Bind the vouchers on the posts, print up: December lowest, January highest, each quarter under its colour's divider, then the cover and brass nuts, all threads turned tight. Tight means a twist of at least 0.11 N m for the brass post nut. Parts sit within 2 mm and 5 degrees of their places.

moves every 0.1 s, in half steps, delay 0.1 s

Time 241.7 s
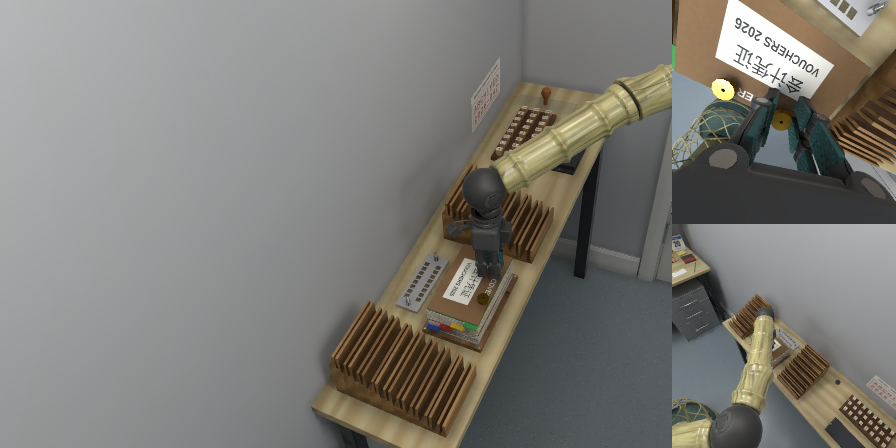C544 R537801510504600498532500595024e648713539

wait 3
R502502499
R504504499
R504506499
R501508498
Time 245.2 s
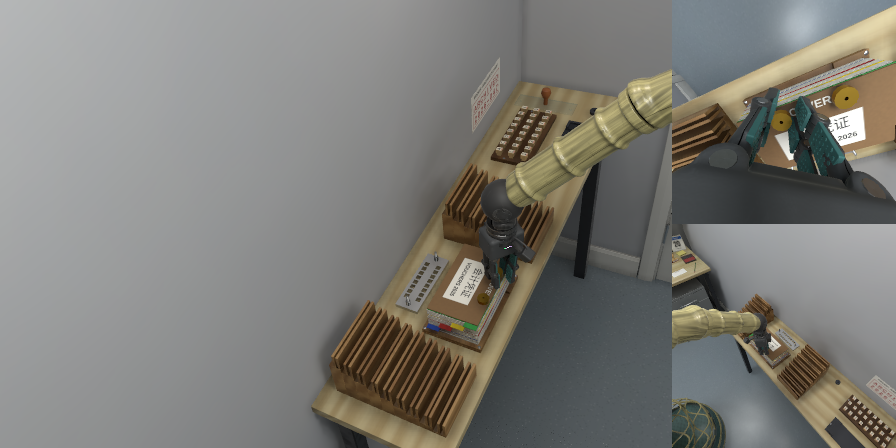C544 R541804505498600503403499476024e632668480

R494498502499606498500
R493498504501606498500
R493498506501606498500
R494498508501604498500e448518428
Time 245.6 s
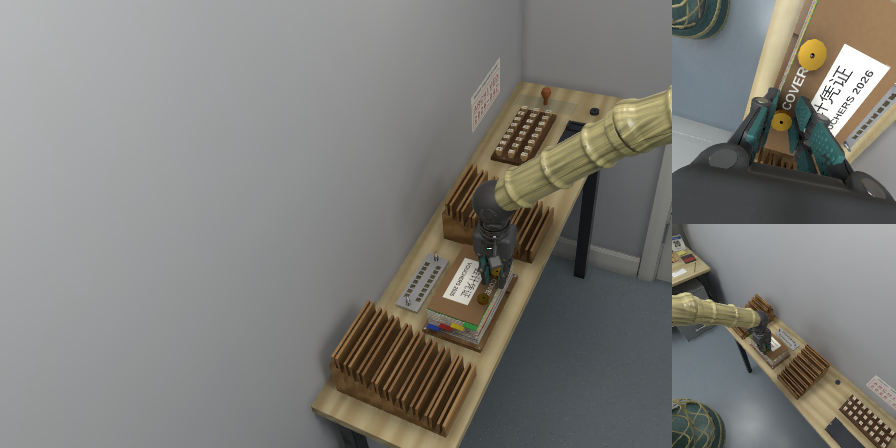C544 R539804505502600503414500552024e621668462

R494498508501598498500e455518438
R498498507501562498500e470514461
R499498502502522499500
R501498502
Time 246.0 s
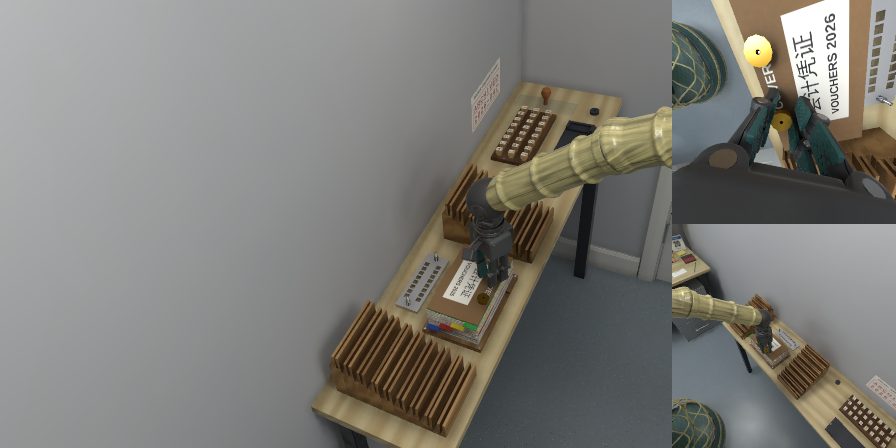C544 R538804507504600501455501589024e612671450

hold
R501498502500500500510
R501498502500500500508
hold
